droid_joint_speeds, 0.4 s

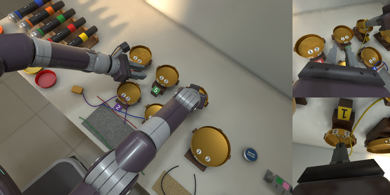R joints -2 84 -16 39 -1 33 -21, 792 -163 107, 64 1 -77, -32 91 -25, 3. L joints -6 42 27 69 117 22 47, 694 44 128, 71 -42 -57, -51 -86 0, 30. Torso joints 665. Camera 401 -199 749, 34 22 -91, 71 -69 10

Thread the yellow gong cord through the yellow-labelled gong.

[0.00, 0.00, 0.00, -0.01, 0.01, 0.01, -0.01, 1.00, 0.00, 0.00, 0.00, 0.00, 0.00, 0.00, 0.00, 0.68, 0.000]
